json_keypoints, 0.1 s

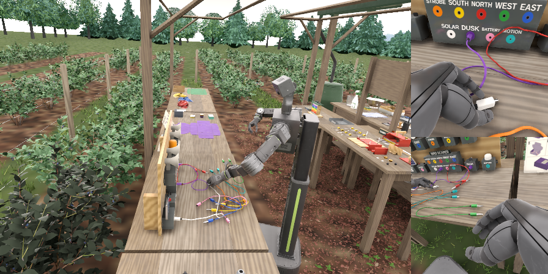R 268 -377 1022, -36 67 -65, 93 33 -17, 21, tips 12 23 105, 18 56 105, 3 57 105, -10 57 102, -23 58 92. L 468 239 830, 47 -48 -74, -70 -71 1, 11, tips 12 -23 105, 13 -57 106, 6 -37 62, -8 -34 55, -18 -33 50. Base. Camera 108 1770 1739, 24 -90 -35, -96 -28 5
{"right": {"points": [311.2, -457.1, 1100.2, 249.1, -384.1, 1025.1, 287.2, -370.5, 1018.1], "thumb": [12.2, 22.5, 104.6], "index": [17.6, 55.8, 105.1], "middle": [3.4, 56.5, 104.8], "ring": [-10.4, 56.8, 102.3], "little": [-23.2, 58.1, 91.8]}, "left": {"points": [410.8, 296.2, 918.3, 456.7, 227.6, 829.8, 478.8, 249.9, 829.5], "thumb": [12.0, -22.6, 104.5], "index": [13.0, -56.5, 105.6], "middle": [5.5, -36.6, 62.3], "ring": [-8.5, -34.0, 55.2], "little": [-18.1, -33.0, 49.8]}, "base": [0.0, 0.0, 0.000]}

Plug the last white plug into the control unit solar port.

{"right": {"points": [311.2, -456.9, 1100.2, 249.0, -383.9, 1025.2, 287.2, -370.2, 1018.2], "index": [17.6, 56.2, 105.1], "middle": [3.4, 56.7, 104.9], "ring": [-10.5, 56.9, 102.3], "little": [-23.1, 58.5, 91.8]}, "left": {"points": [420.0, 305.5, 918.3, 466.0, 237.0, 829.8, 488.0, 259.3, 829.6], "thumb": [12.0, -22.5, 104.4], "index": [13.0, -56.4, 105.4], "middle": [5.5, -36.8, 62.2], "ring": [-8.6, -34.1, 54.4], "little": [-17.5, -33.1, 49.0]}, "base": [0.2, 0.1, 0.000]}
